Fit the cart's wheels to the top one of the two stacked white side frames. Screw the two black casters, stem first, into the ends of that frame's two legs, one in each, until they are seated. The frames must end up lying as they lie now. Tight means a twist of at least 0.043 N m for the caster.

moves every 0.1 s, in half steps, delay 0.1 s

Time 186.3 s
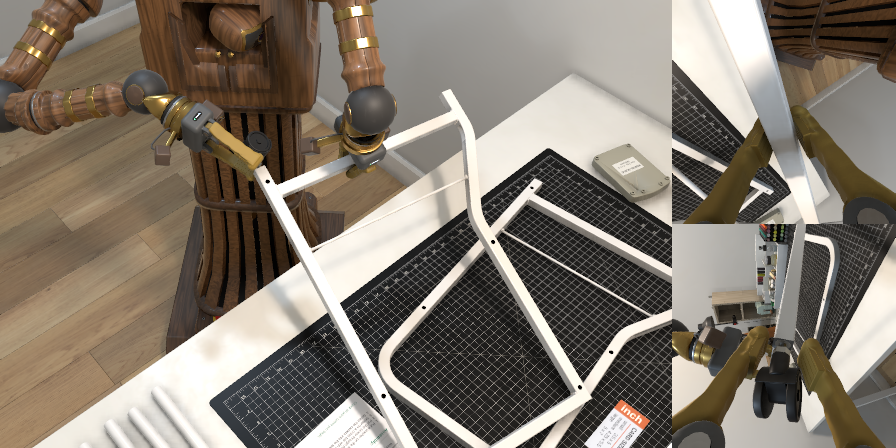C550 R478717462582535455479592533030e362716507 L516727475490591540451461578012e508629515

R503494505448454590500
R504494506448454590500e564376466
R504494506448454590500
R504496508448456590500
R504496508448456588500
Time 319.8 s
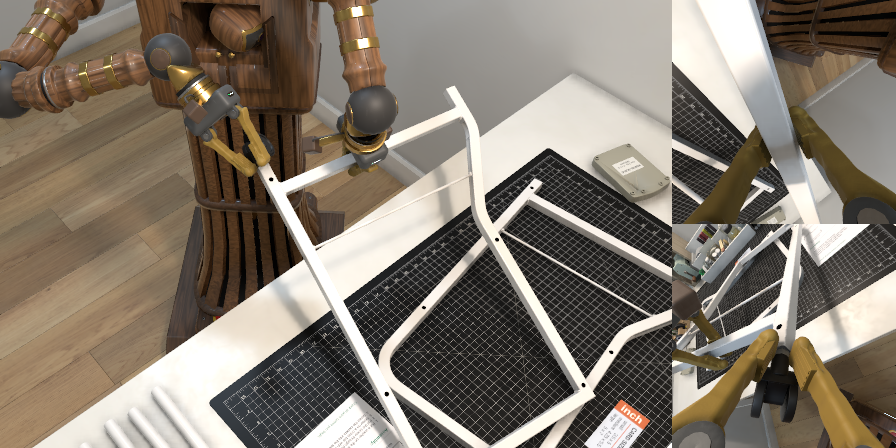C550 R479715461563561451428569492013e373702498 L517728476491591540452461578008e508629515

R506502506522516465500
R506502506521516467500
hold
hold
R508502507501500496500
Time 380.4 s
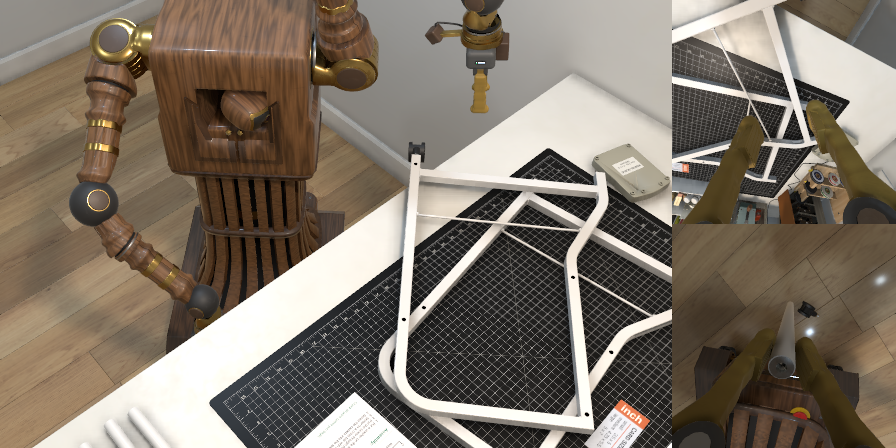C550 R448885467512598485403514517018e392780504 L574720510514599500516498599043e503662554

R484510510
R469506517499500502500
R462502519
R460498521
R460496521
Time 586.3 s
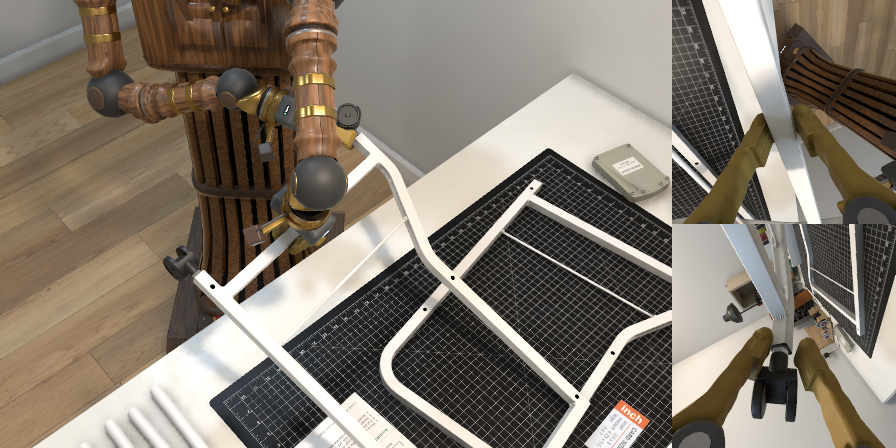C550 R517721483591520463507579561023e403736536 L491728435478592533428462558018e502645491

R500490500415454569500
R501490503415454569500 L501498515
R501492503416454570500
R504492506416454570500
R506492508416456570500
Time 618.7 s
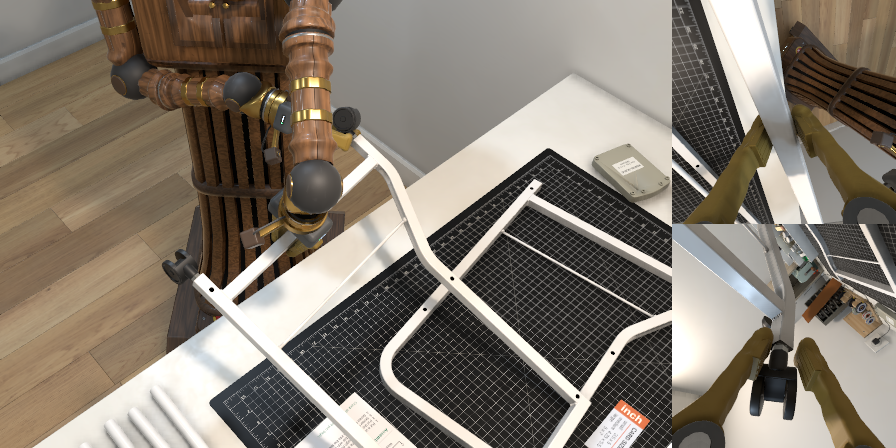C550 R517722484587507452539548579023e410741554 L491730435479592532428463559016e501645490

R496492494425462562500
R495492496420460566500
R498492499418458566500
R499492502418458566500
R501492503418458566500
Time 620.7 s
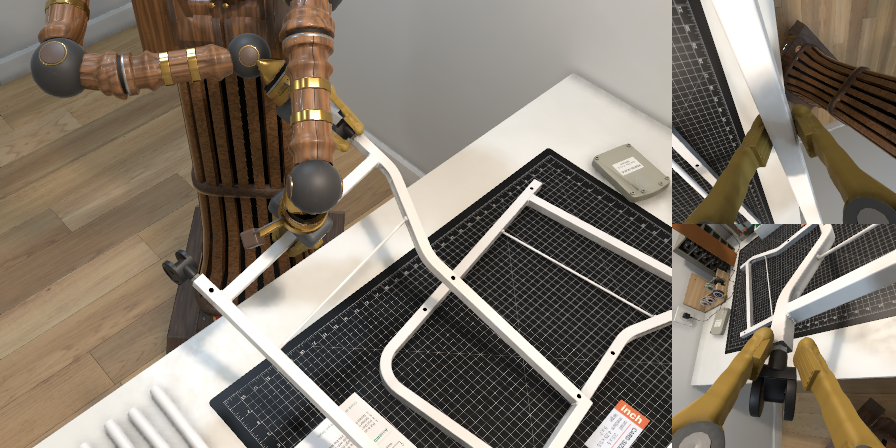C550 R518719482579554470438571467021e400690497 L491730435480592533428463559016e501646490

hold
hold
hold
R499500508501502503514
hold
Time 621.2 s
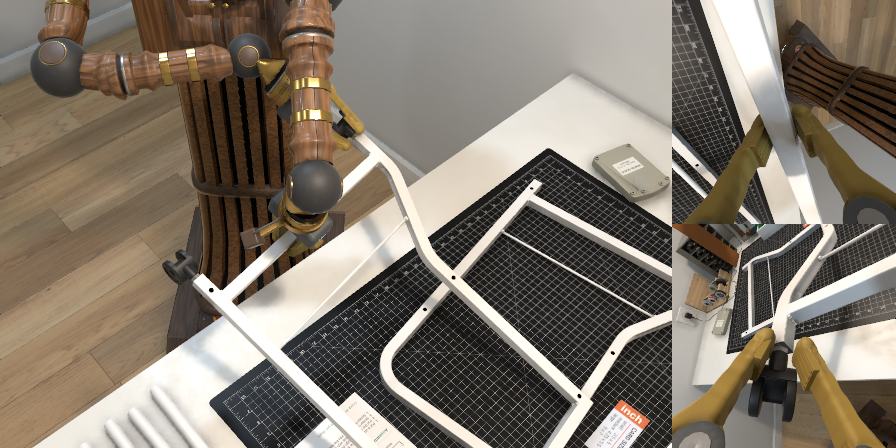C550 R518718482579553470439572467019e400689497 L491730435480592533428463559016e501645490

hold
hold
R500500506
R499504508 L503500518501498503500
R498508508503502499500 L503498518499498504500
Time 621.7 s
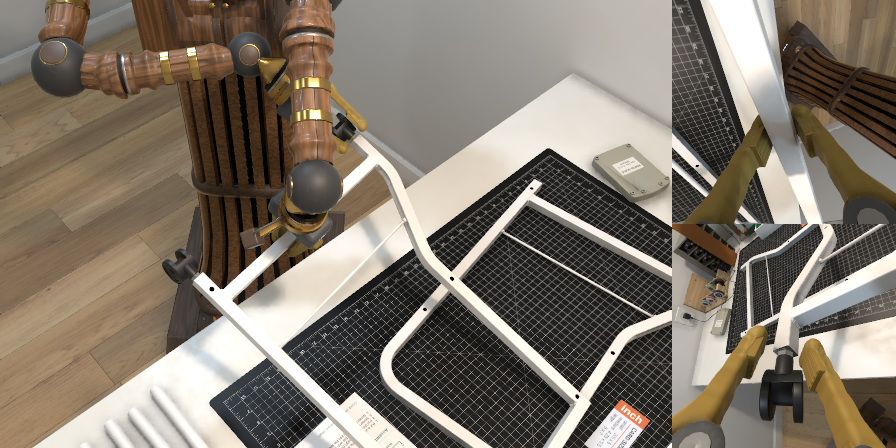C550 R518719482578554470438572468033e400689497 L491730435479592532428463559016e501645490

R497510510 L501498515496496505500
R497508510503502499500 L501498515
R497508510503502499500 L500498513497496503500
R497508510
R498506508502502501500
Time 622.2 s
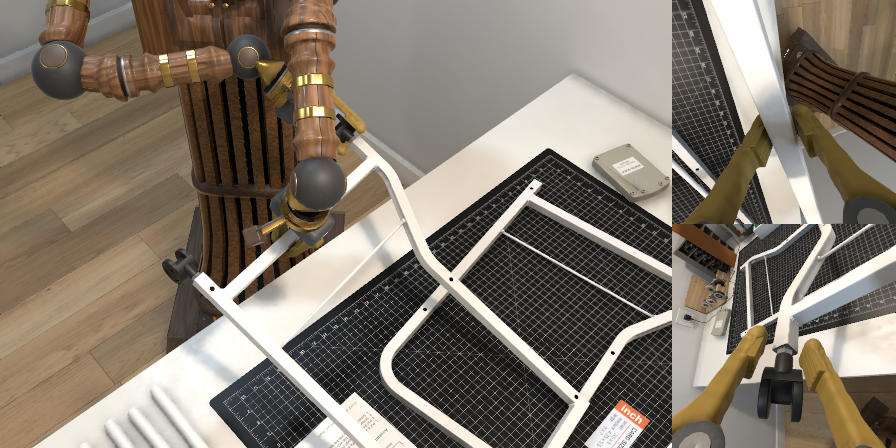C550 R517720483579554470439573470033e400692498 L490731435477593529428463559016e501643491

L502494513499498502500
hold
hold
hold
hold
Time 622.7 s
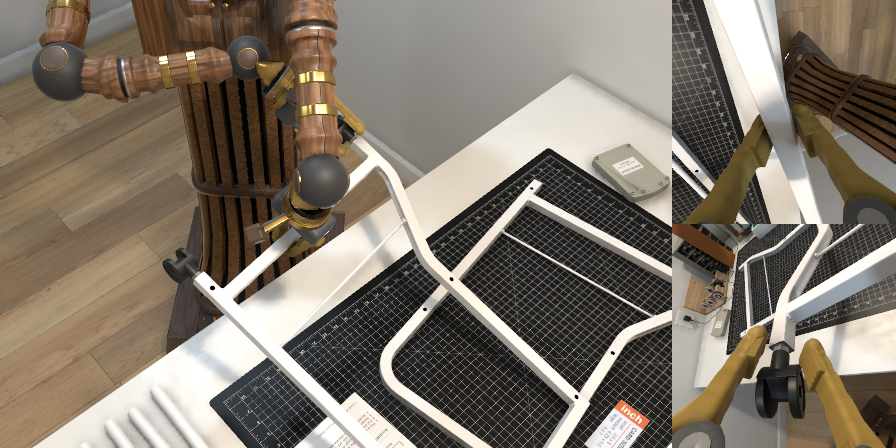C550 R517721483578554469438573471033e399692498 L491731435475593528428463559016e501642491

R503500505500498500488
R503500505500498500476
hold
R502498507500498500500 L499496510
hold
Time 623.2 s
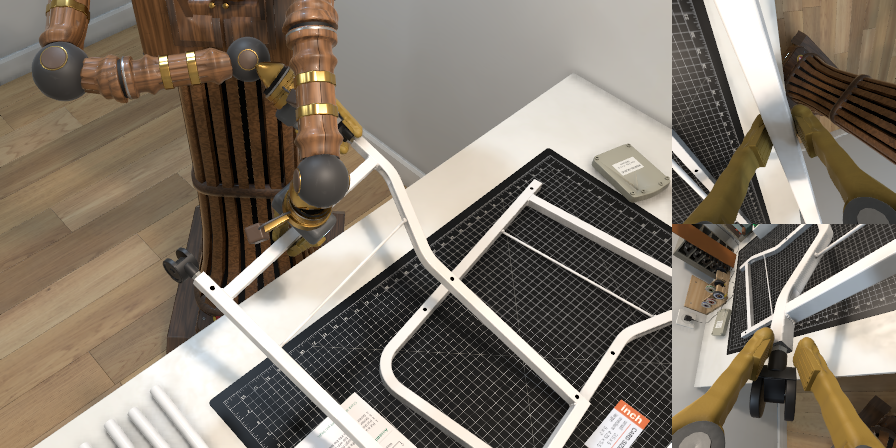C550 R517721482579554470439573470019e399692498 L491730435475593528428463558016e502642491

hold
R499500508
hold
hold
R501500511496500507500
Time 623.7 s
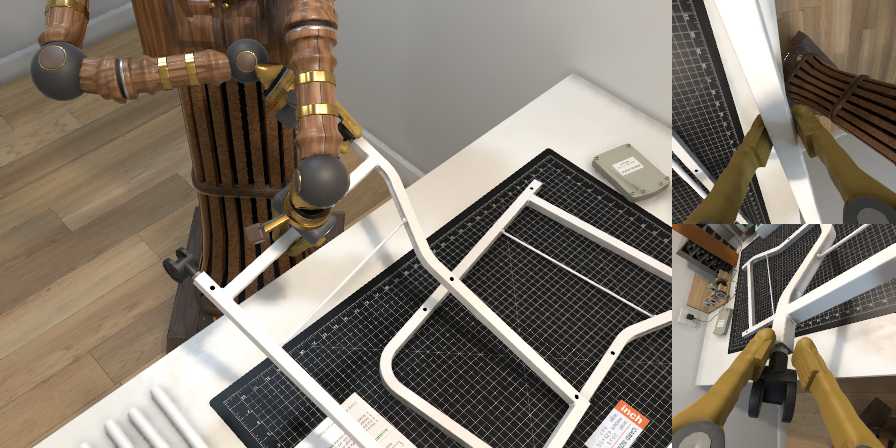C550 R517721482580553471440574469018e399692498 L491730435475593528428463558016e501642491

R501498511490500511500
R501498511
hold
hold
R499496504500500500500
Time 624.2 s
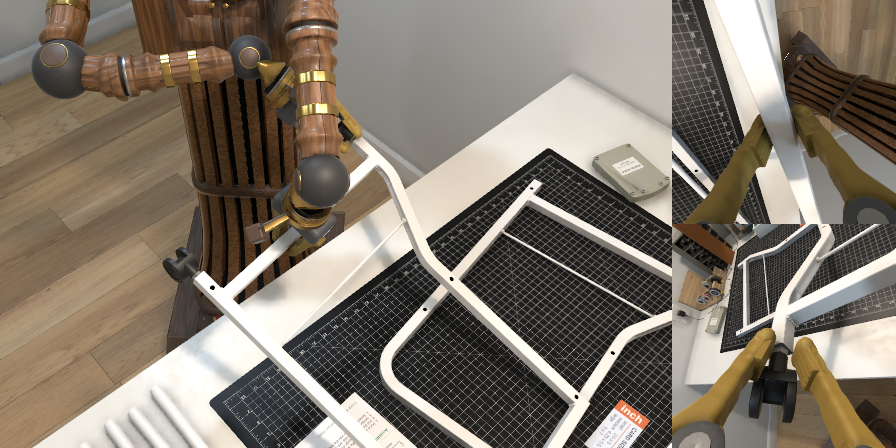C550 R517721482578554469437570465018e400691498 L491730435475593528428463558016e501642491

hold
hold
hold
R498500506
R498500506499502502511
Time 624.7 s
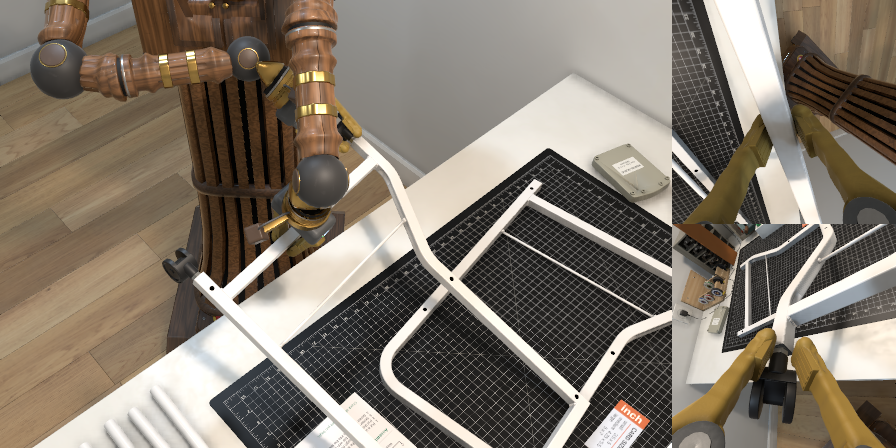C550 R517721482579553469438570464017e399691498 L490731435476593528428463558016e501642491

hold
hold
hold
R500500506504502501500
R498502512514506496500
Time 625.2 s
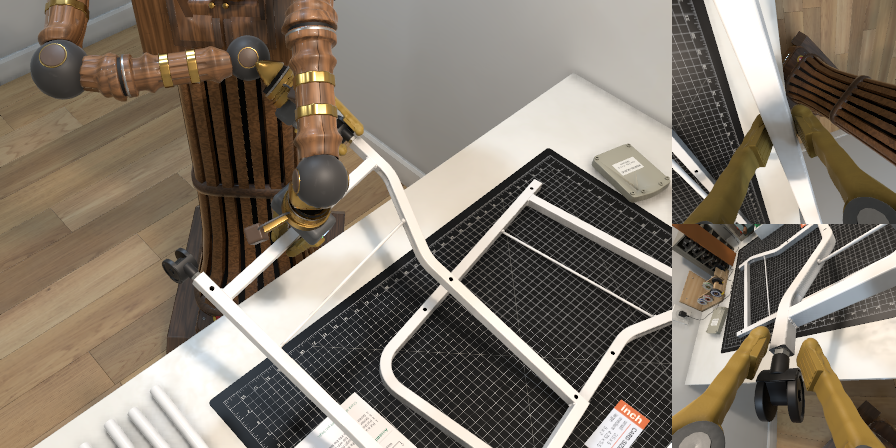C550 R517721482578554469438570465028e399691498 L490731435475593528428463558016e501642491

R499502516520508492500
R499502516517506493500
hold
hold
hold
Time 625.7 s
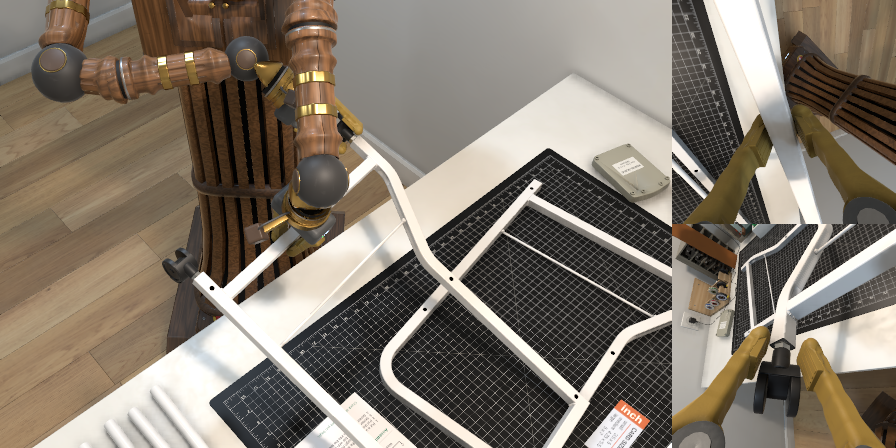C550 R517721484579554471439575475029e399693499 L490730435475593528428463558016e501642491

R501498503498500499488
R500496500497500497500
hold
hold
R501502503
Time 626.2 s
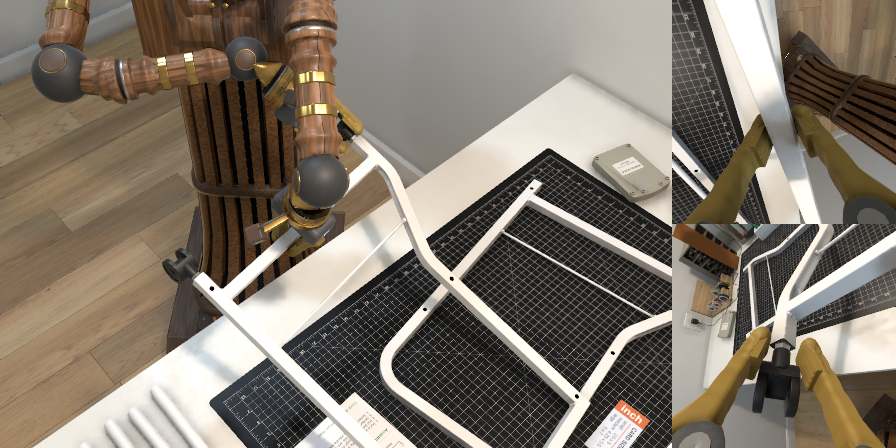C550 R517720483580552470441576474026e398694499 L490731435475593528428463558016e501642491

hold
hold
hold
hold
R501502504500500500510
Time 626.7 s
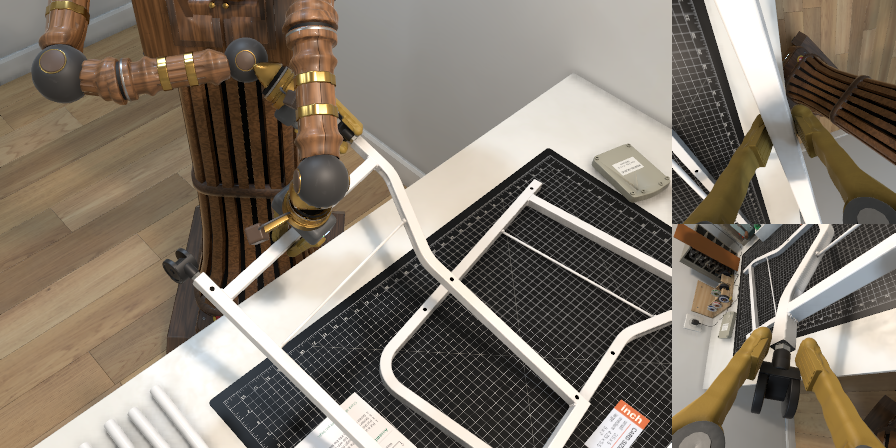C550 R517721483580552470441576474025e398694499 L491731435475593528428463558016e502642491

R501500504500500500505
hold
R502500507
R502500507
R501500504502498501500
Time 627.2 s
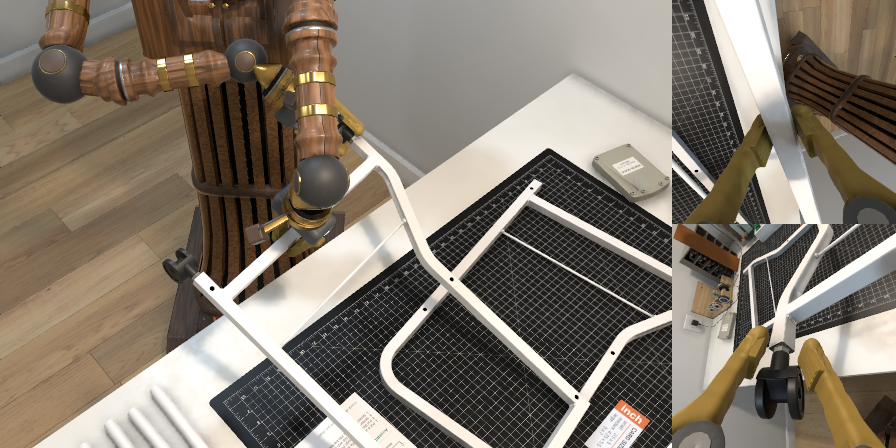C550 R517721483580552470441576474031e398694499 L491731435475593528428463558016e501642491

hold
hold
hold
hold
R500500506499500502489
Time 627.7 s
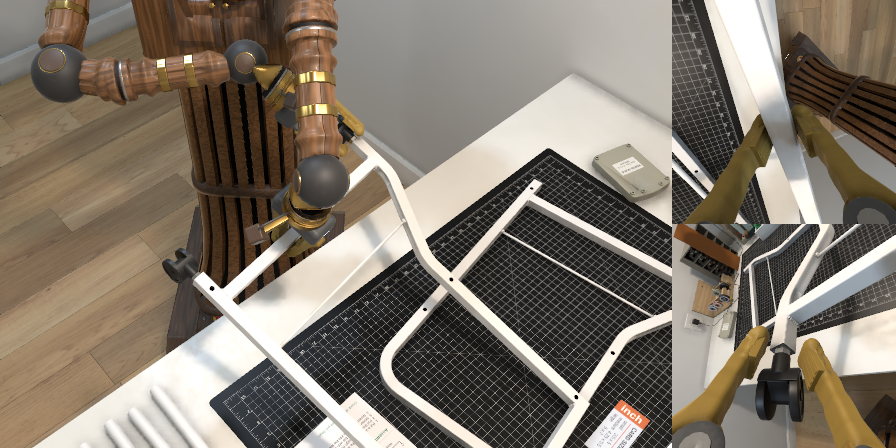C550 R517721482580552471441577474031e398694499 L490731435475593528428463558016e502642491

R498500506497500501479
R499500508
hold
hold
hold
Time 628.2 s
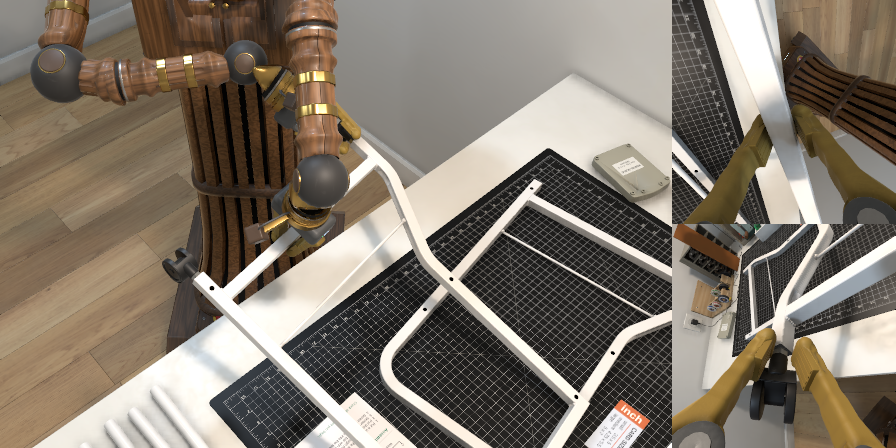C550 R517721482580552470441576473013e398694499 L490730435475593528428463558016e501642491

hold
R501500511502500501496
hold
hold
R501500511499498502500
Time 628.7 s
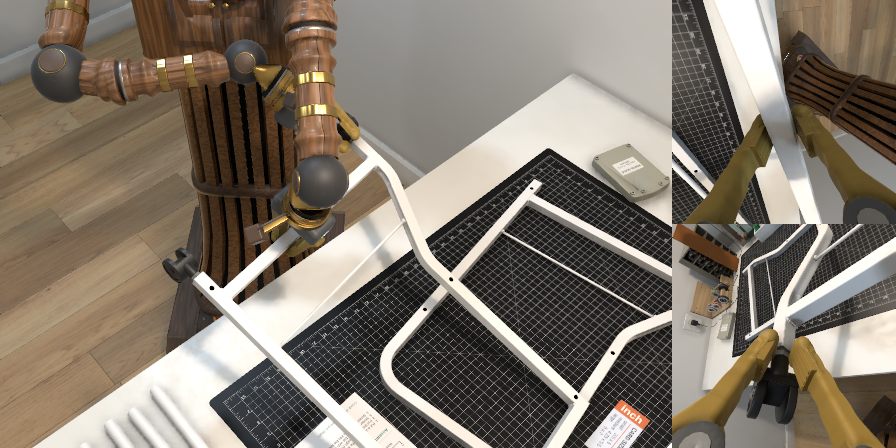C550 R517721482580552470441576474013e398694499 L490731435475593528428463558016e501642491

hold
hold
R500504513523510482504
R499506515545520464500
R499508516562528451500
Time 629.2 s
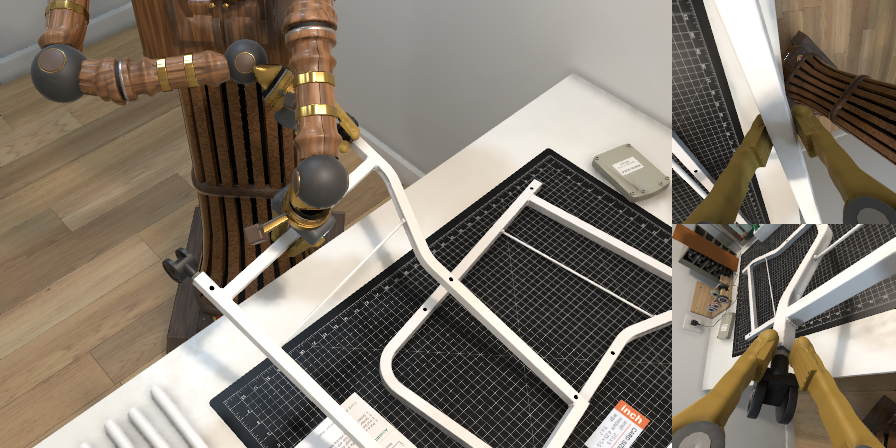C550 R517721482580552470442578477013e398695499 L490731435475593528428463558016e501642491

R501506517565530448500
R505504518566530446500 L501496511502500501500
R504506520566530446500
R504506520564530445500 L501496511
R506504521563530447500
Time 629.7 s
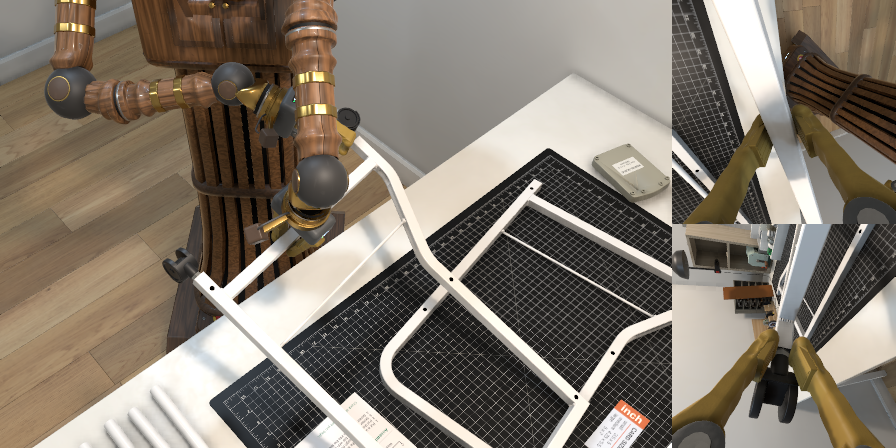C550 R516722482590532470477593529013e394718515 L490730435476593528428463559016e501642491

R506504521565530448500
R506502521565530448500
R506502521565530448500
R506500519560528450520
R505500516541520465500
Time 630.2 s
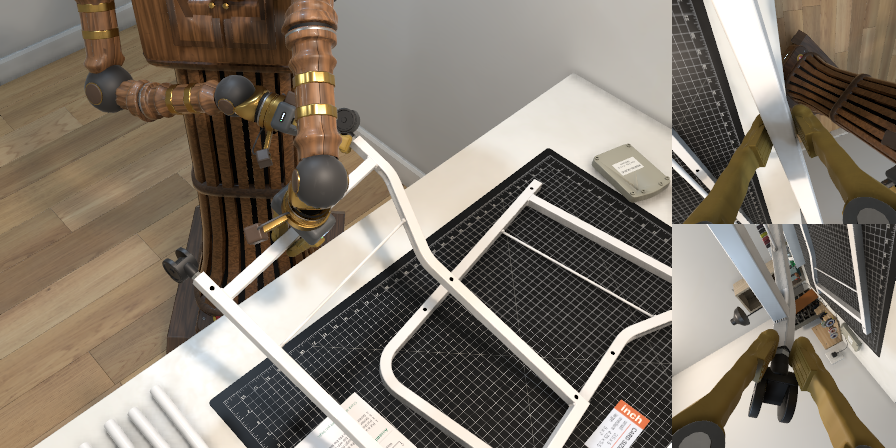C550 R516724483590513458523567571012e403737543 L490730435476593528428463559016e501642491

R504500514521510481500
hold
hold
R501500504
hold
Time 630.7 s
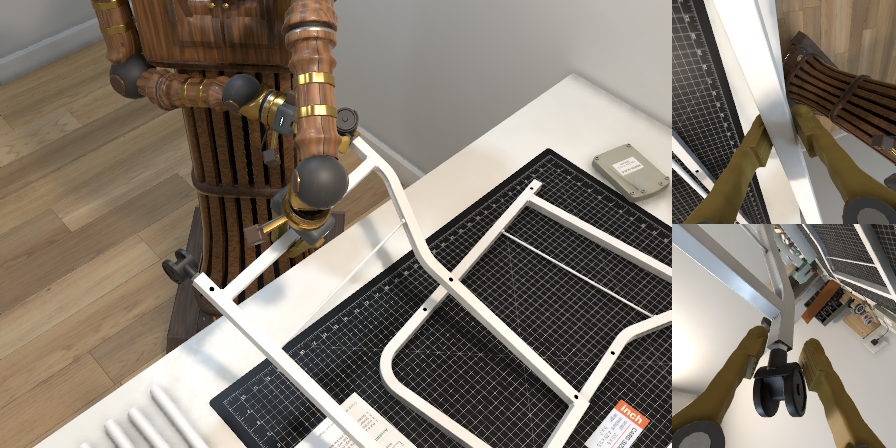C550 R516724484587507452539548578032e409741555 L490731435476593528428463559016e501642491

hold
hold
hold
hold
R501498504
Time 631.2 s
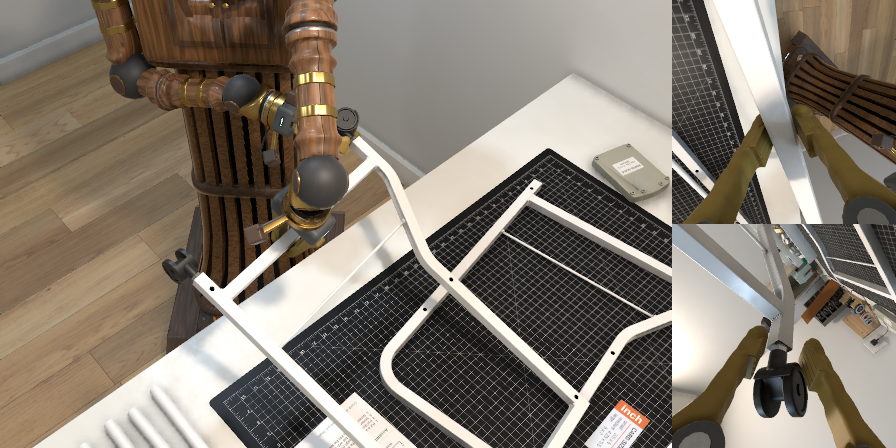C550 R517724484587507452539548578032e409741555 L490731435476593528428463559016e502642491

hold
hold
R500494500469484526500
R499492496440468550500
R496490492417458568500
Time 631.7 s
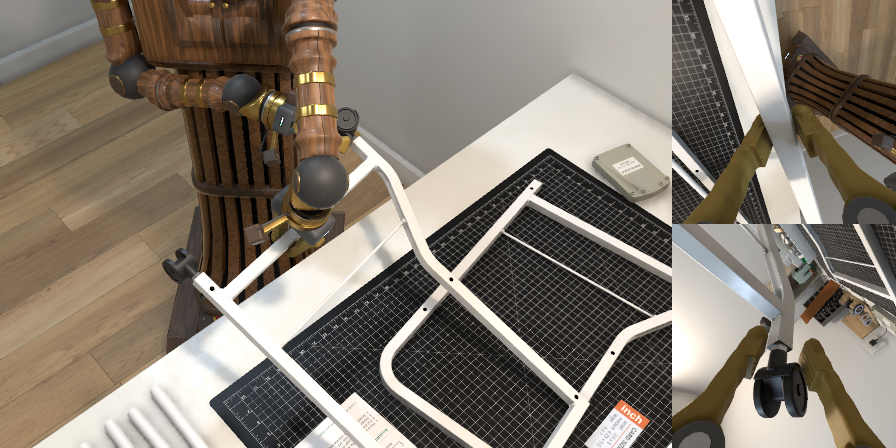C550 R517724484588508453536552577033e408740552 L490730435476593528428463559016e502642491

R496492494411456572500
R498492499409454574500
R501492503409454574500
R501492503411454572500
R503492505416456570500
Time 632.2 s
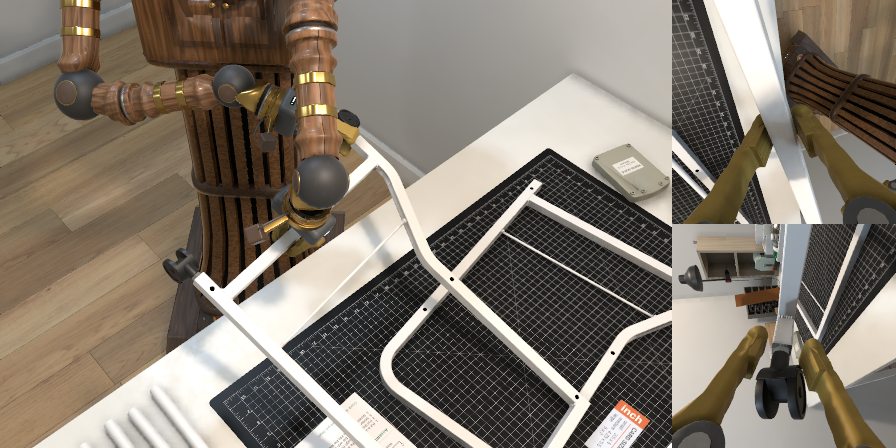C550 R517722482590532470476593527033e395718515 L491730435476593528428463559016e502642491

R503494505442470549500
R500498506471484526500
hold
R500500506
hold
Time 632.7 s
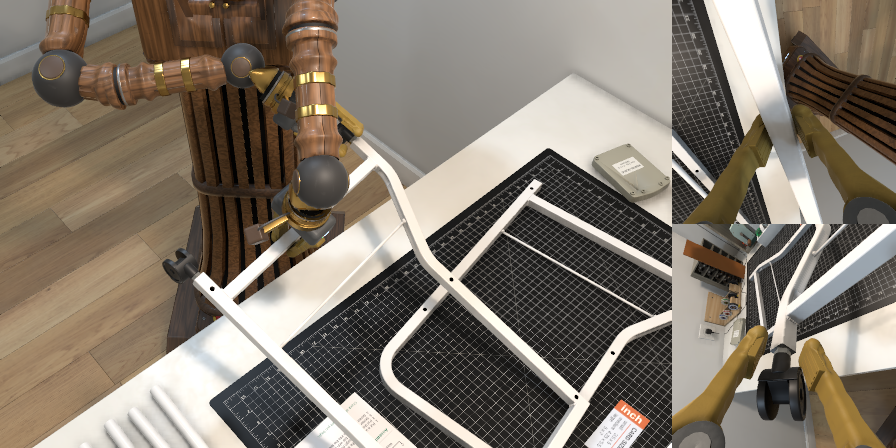C550 R517721482582549471445582483033e397698501 L490731435475593528428463559016e502642491

R502500507500500500487
R499502508
R501502509503500499481
R501502511
hold
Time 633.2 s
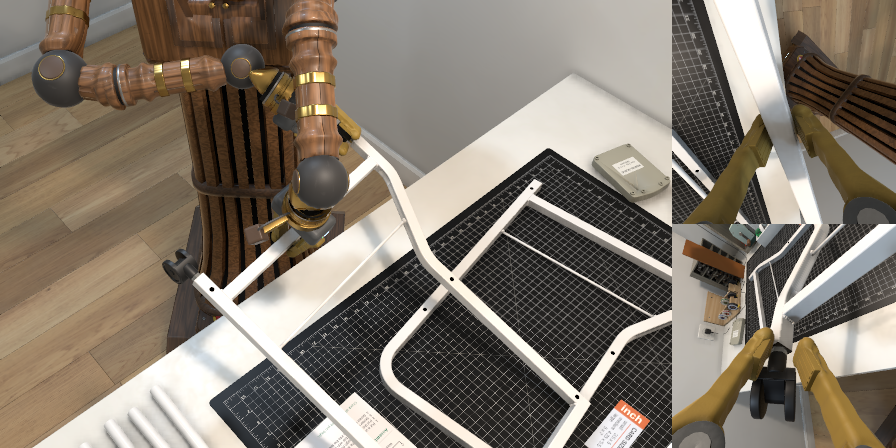C550 R517721482582549471445582483019e397698501 L490730435475593528428463559016e502642491

hold
R501500511
hold
hold
R499496504500500500500
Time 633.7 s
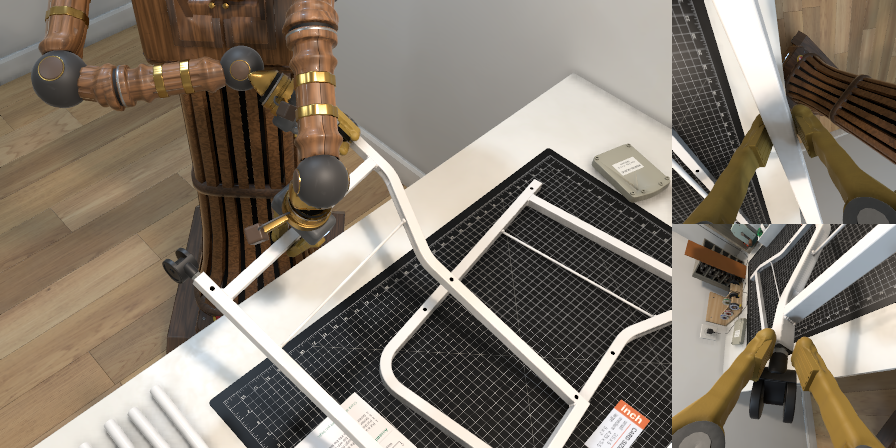C550 R517721482583548471446583484017e397699501 L491730435475593528428463559016e502642491

hold
hold
hold
hold
R499496504500500500500
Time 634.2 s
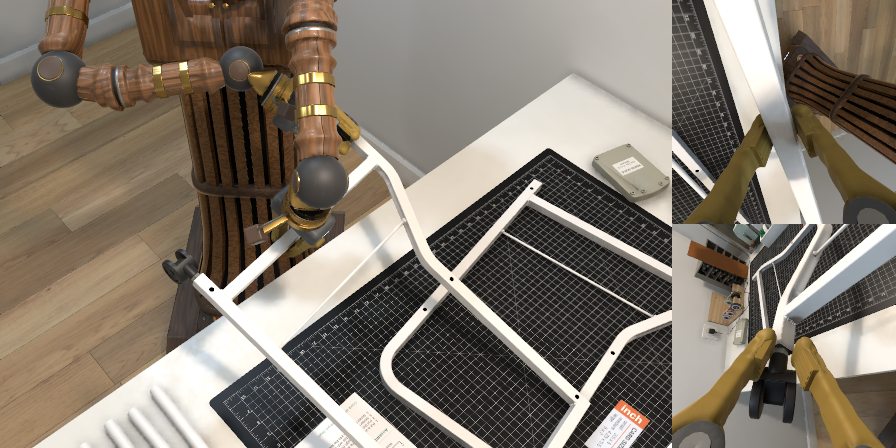C550 R517721482583547472447583483017e396699501 L490731435476593528428463559016e501642491

hold
hold
hold
hold
R498500506499502502515
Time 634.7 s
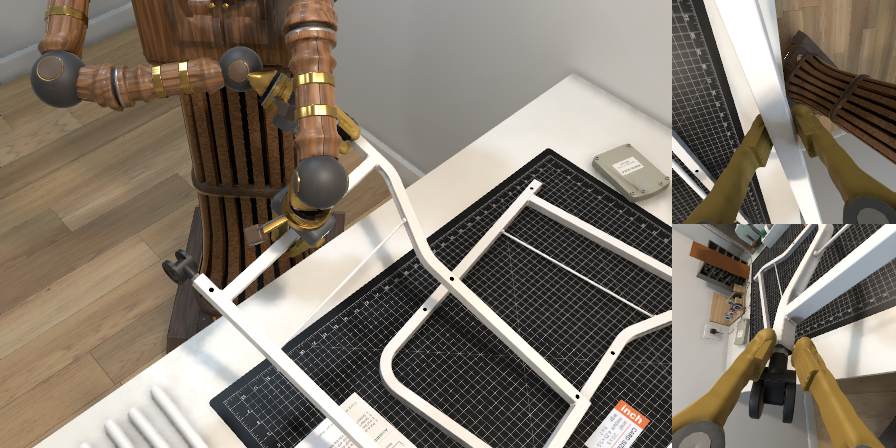C550 R517720482584547472448584483017e396699501 L490731435476593528428463559016e501642491

hold
hold
hold
hold
hold
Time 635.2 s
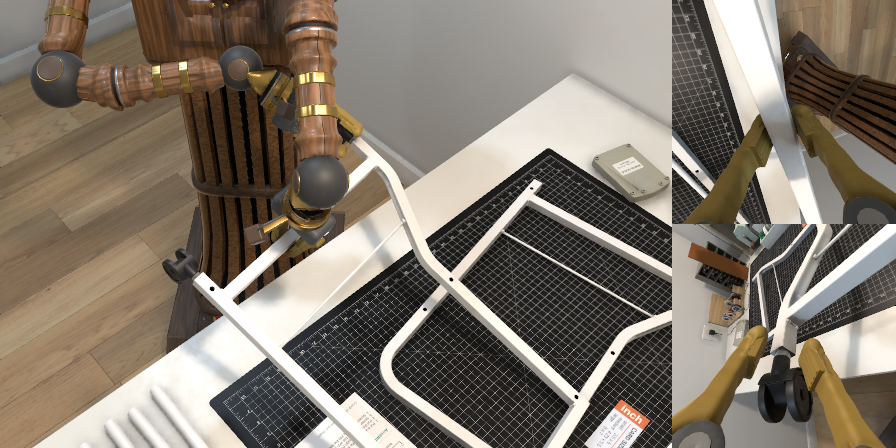C550 R517720481583547471447583483032e396699501 L490730435475593528428463559016e502642491

hold
hold
R500502506501500503500
R500502506503500505500
hold
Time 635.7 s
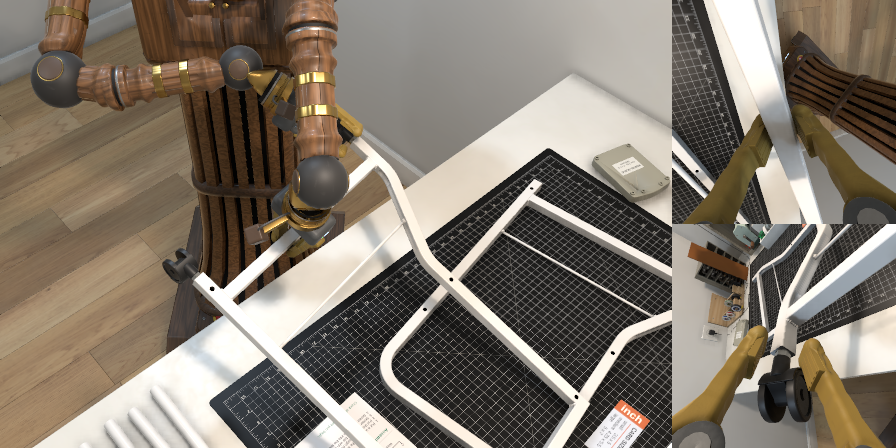C550 R517720482583547471447583483032e396699501 L490730435475593528428463559016e502642491

hold
hold
R499508515526512479500
R498514518551524458500
R498518520571534443500
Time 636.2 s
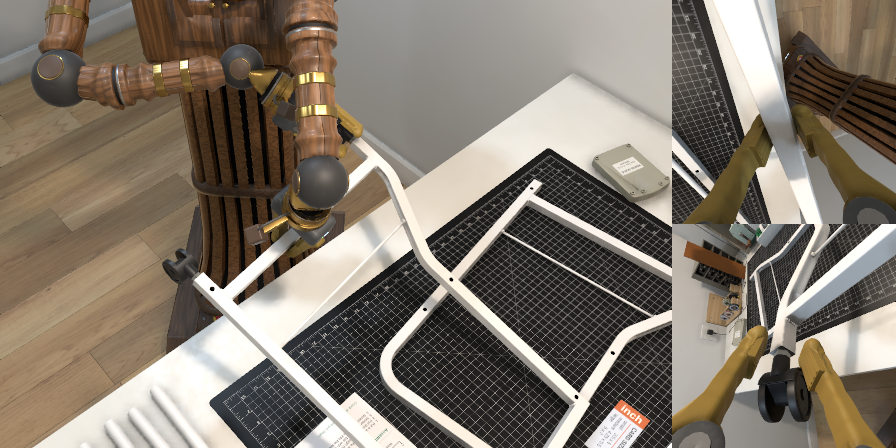C550 R517721482583548472448584488032e396699502 L490730435475593528428463559016e502642491

R498512514575538438500
R499510510577540437500
R499508510577540437500
R501506509577540439500
R501506509572538441500
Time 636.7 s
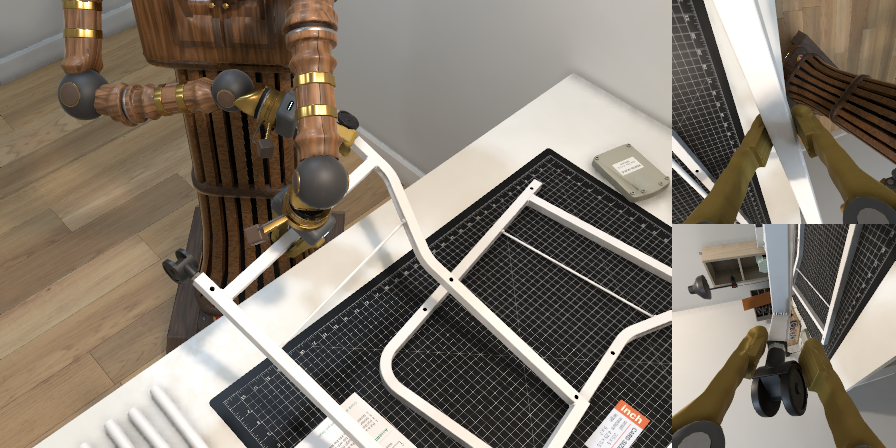C550 R516724484592524467495587549032e396728526 L490731435476593528428463559016e502642491

R501504509549528459500
R500502506524514478500
R501498504
hold
hold
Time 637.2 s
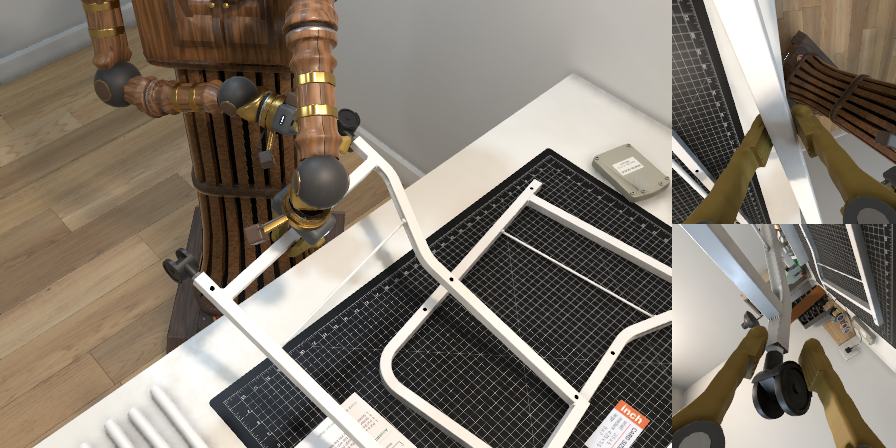C550 R516725484590511457528562573032e404739546 L490731435475593528428463559016e502642491

hold
hold
hold
R503496505
hold
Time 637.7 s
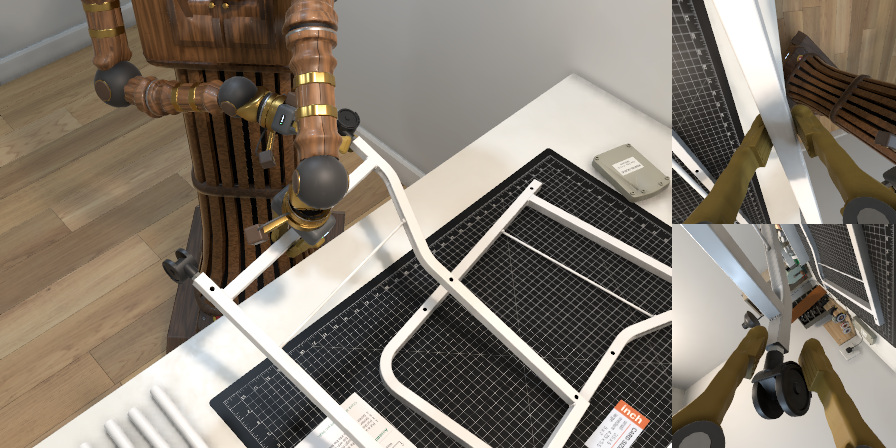C550 R516725484590511457528563573032e404739546 L490731435475593528428463559016e502642491

hold
hold
hold
hold
hold
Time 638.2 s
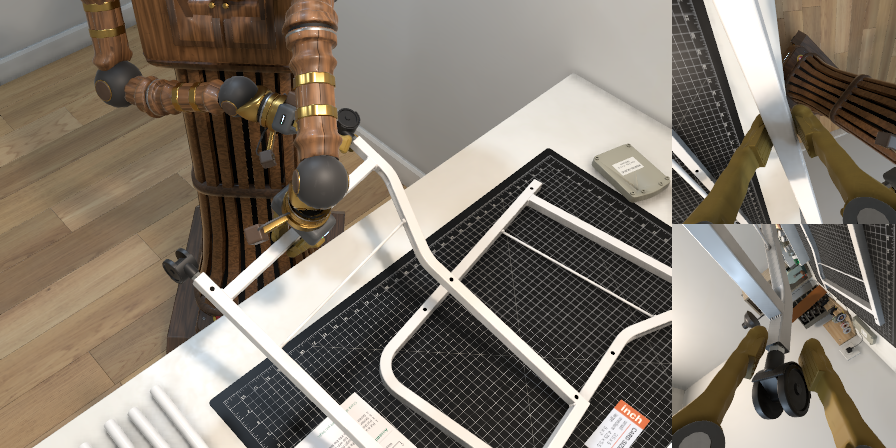C550 R516724484590511457528563573032e404739546 L490731435475593528428463559016e502642491

R501496503500500500493
R500494500502502501500
R501492498
hold
hold
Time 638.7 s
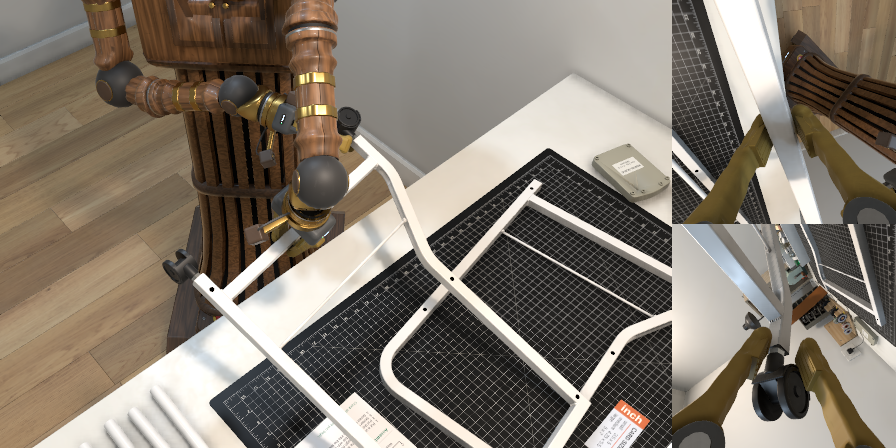C550 R516724484589511456528562573025e405739546 L491731435476593528428463559016e502642491

hold
hold
hold
R504496508498498499500
R508494509
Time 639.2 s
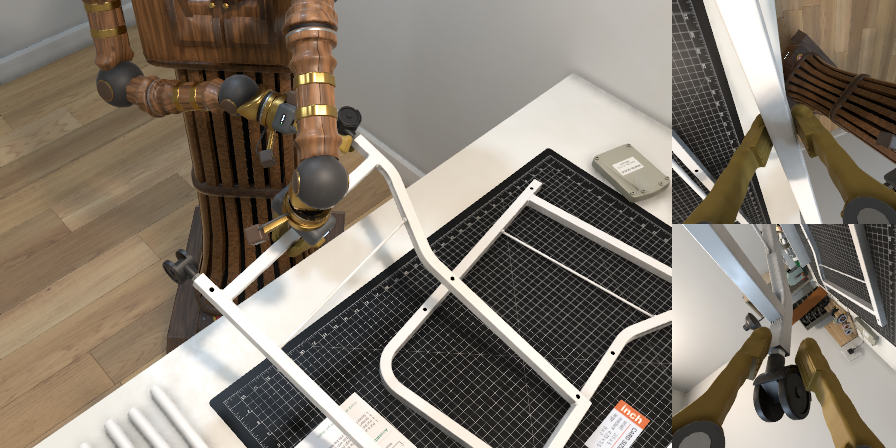C550 R516724483589511456528562573025e405739546 L491731435476593528428463559016e502642491

R508494509
hold
hold
hold
hold
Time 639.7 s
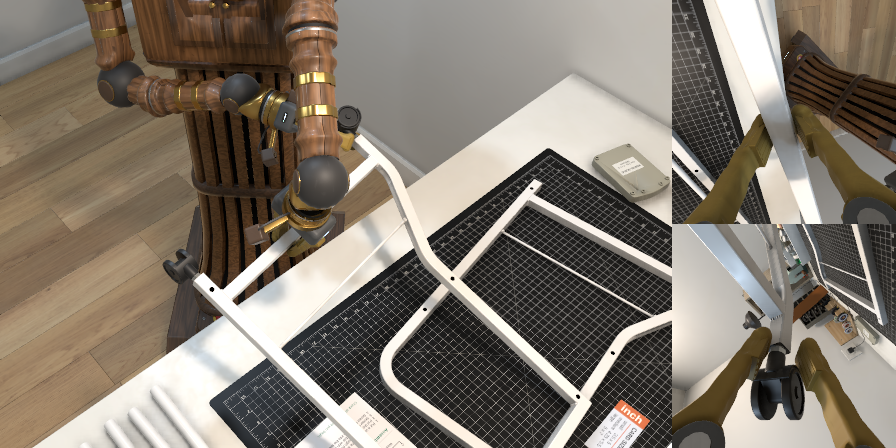C550 R517723484589511456528562573025e405738546 L491731435476593528428463559016e502642491

R501496504499500502496
R499496502501500503484
hold
R503496505
R504496508500498500500
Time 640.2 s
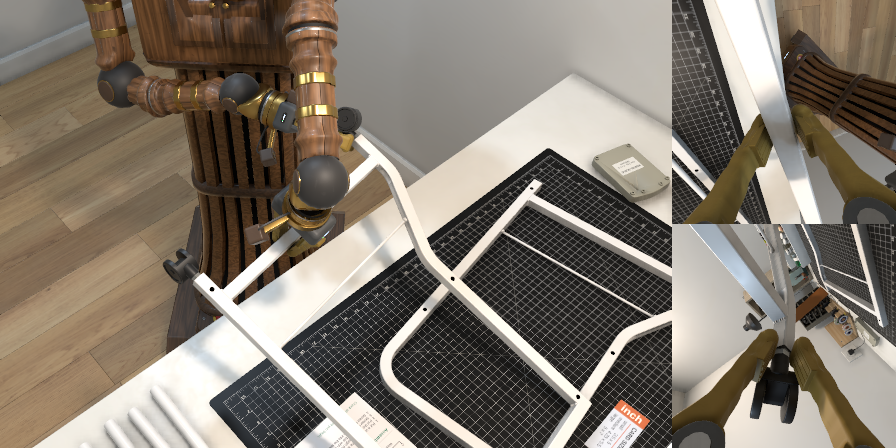C550 R517723483589512456528562573013e406738546 L491730435476593528428463559016e502642491

hold
R503498509500498500495
hold
R503498509
hold
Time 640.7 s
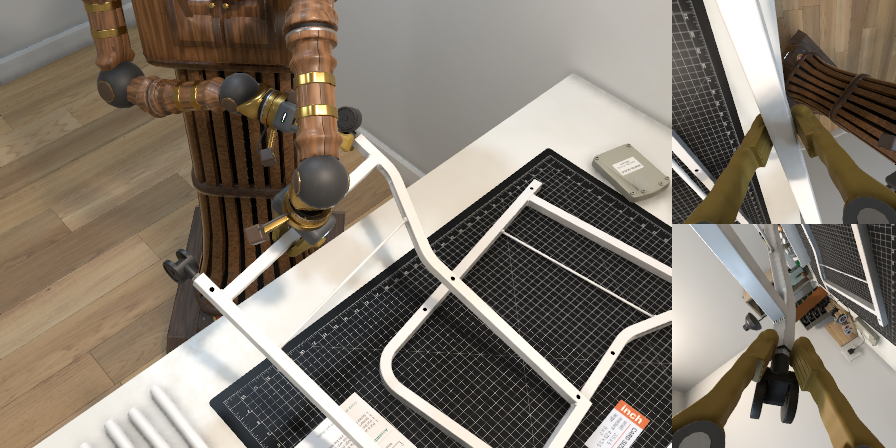C550 R517722483589512456528562573013e406738545 L491730435476593528428463559016e502642491

hold
Re490486465
Re482480452
Re473476441
Re471472434
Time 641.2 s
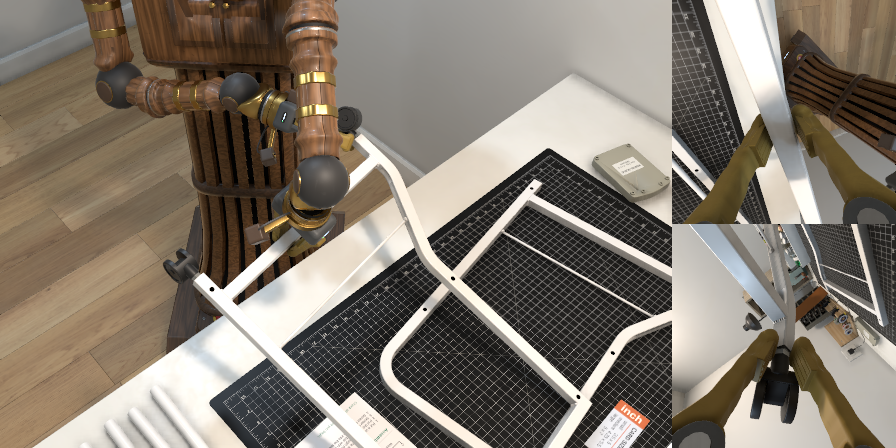C550 R517722483589512456528562573013e405738544 L491730435476593528428463559016e502642491

R503498509509504490500e482482458
R506498513526512477500
R508498515541520463500
R507498517550524457500
R506500514541520463519e549516569
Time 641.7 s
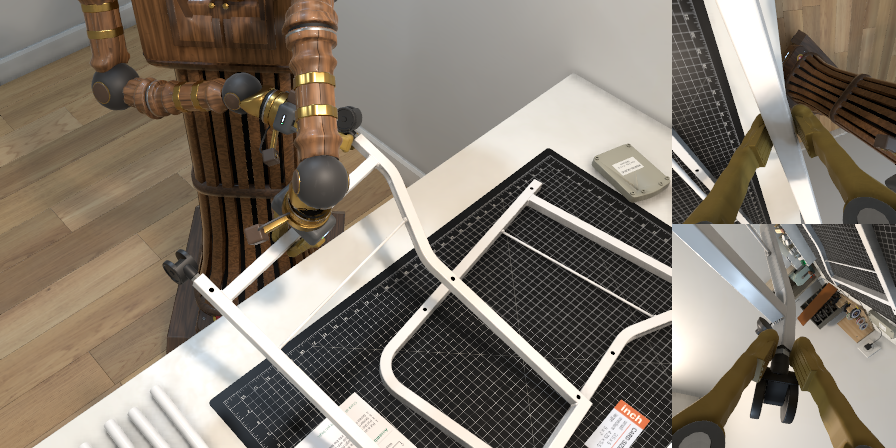C550 R517722483587508451539549578013e405738545 L491730435476593528428463559016e502642491

R504500514526512479500
hold
hold
hold
R501498504
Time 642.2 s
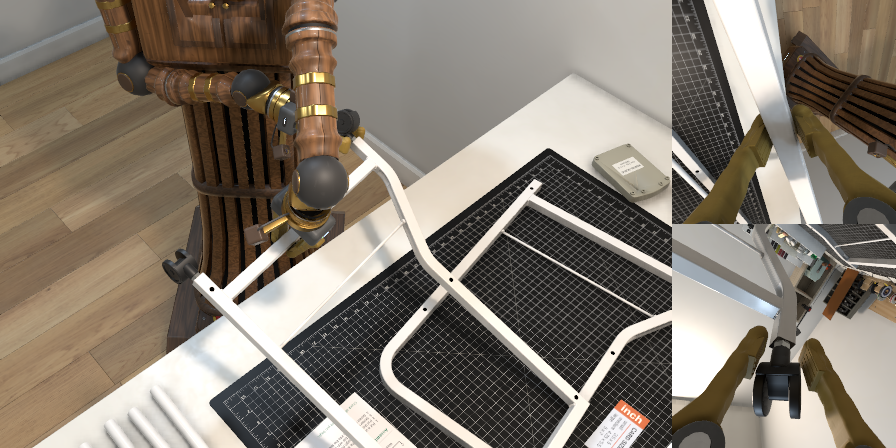C550 R518722484583505445553526581032e412741558 L490731435475593528428463559017e502642491

hold
hold
hold
hold
R499500504
